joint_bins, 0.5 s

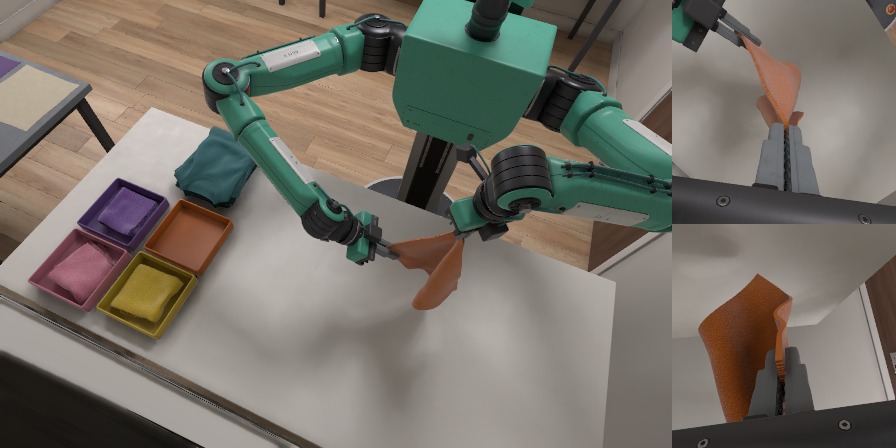R joints 95 38 -107 104 -36 42 -71, 523 -2 197, -23 79 -57, -96 -27 0, 3. L joints 111 32 -85 95 118 -101 -72, 541 104 409, -11 -10 -99, -65 76 -1, 2. Torso joints 610. Base. Camera 973 9 1049, -47 -17 -86, -40 92 4

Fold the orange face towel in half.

190 130 86 157 98 125 187 8 122 151 129 146 144 148 175 8 128 128 128 128
